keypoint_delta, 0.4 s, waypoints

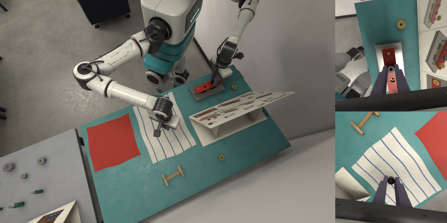R -29 789 214, 0 100 0, -90 0 43, 21. L 250 820 494, 0 100 0, 41 0 -91, 21. Base. Camera 1758, -2 94 35, 100 2 0

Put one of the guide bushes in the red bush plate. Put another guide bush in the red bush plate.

R500500500481500509518500491 L499503500491501520508501481
